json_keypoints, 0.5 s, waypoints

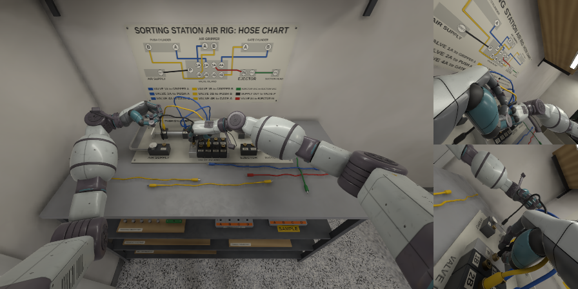R 742 108 87, 36 43 -83, -3 89 45, 0, tips 18 51 152, 35 72 156, 7 62 152. L 711 237 226, -33 -92 -20, -90 37 -21, 0, tips 24 -47 134, 28 -65 136, 9 -56 79. Base. Head 0 45. Camera 115 -1 666, 71 0 -71, 0 -100 0
{"right": {"points": [699.0, 55.7, 186.2, 742.4, 98.6, 82.4, 741.9, 116.4, 91.5], "thumb": [17.6, 50.6, 151.8], "index": [35.2, 71.8, 155.9], "middle": [7.2, 61.7, 151.7]}, "left": {"points": [750.7, 347.2, 250.6, 702.1, 240.3, 223.9, 720.2, 232.9, 228.1], "thumb": [24.3, -47.1, 134.2], "index": [27.8, -64.9, 136.0], "middle": [9.0, -55.9, 78.6]}, "base": [0.0, 0.0, 0.000], "head": [-0.001, 0.785]}

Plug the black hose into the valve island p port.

{"right": {"points": [703.8, 52.3, 166.4, 744.0, 98.4, 62.7, 743.6, 116.0, 72.3], "thumb": [25.3, 77.9, 140.0], "index": [30.3, 52.1, 148.0], "middle": [7.1, 53.2, 147.5]}, "left": {"points": [752.2, 348.5, 249.2, 703.3, 241.6, 222.7, 721.8, 234.1, 227.0], "thumb": [28.2, -71.0, 119.1], "index": [32.7, -42.8, 119.7], "middle": [9.0, -56.1, 79.0]}, "base": [0.0, 0.1, 0.000]}
